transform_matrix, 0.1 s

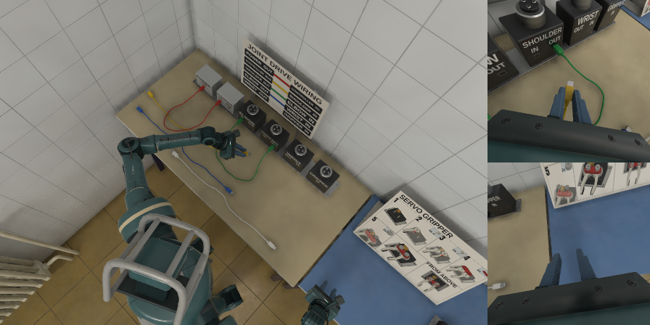R 483 -300 930, 68 18 -71, 25 -97 0, 30. L 508 339 878, 56 -38 -73, -57 -82 -1, 15. Base. Camera 171 -124 2262, 21 29 -93, 85 -53 3
right matrix: 0.689 0.253 0.679 0.483 0.182 -0.967 0.176 -0.300 0.702 0.002 -0.712 0.930; gripper: 0.030
left matrix: 0.596 -0.571 0.564 0.508 -0.425 -0.821 -0.381 0.339 0.681 -0.013 -0.732 0.878; gripper: 0.015
base: 0.000 0.000 0.000

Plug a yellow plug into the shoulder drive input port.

right matrix: 0.689 0.253 0.679 0.483 0.182 -0.967 0.176 -0.300 0.702 0.002 -0.712 0.931
left matrix: 0.687 -0.339 0.643 0.521 -0.256 -0.941 -0.222 0.339 0.680 -0.011 -0.733 0.878; gripper: 0.000
